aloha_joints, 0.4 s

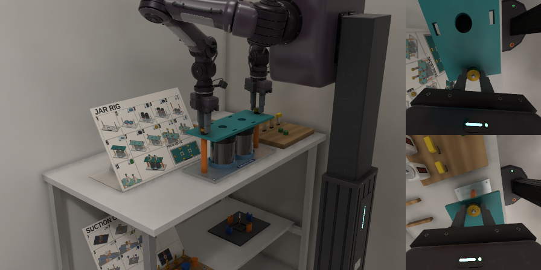R joints 87 56 -107 118 -73 -11 73, 380 -219 159, 0 0 -100, -98 20 0, 34. L joints 103 29 -126 116 -58 -2 -112, 380 112 159, 0 -1 -100, -96 27 0, 28. Torso joints 866. Base. Camera -578 1242 653, 61 -72 -33, -76 -65 0
[1.795, 0.504, -2.196, 2.028, -1.014, -0.039, -1.963, 0.26, 1.517, 0.974, -1.875, 2.064, -1.272, -0.188, 1.270, 0.31, 0.866, 0.000, 0.000, 0.000]

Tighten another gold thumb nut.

[1.799, 0.506, -2.197, 2.031, -1.014, -0.037, -1.976, 0.38, 1.515, 0.976, -1.875, 2.068, -1.269, -0.193, 1.270, 0.39, 0.866, 0.000, 0.000, 0.000]
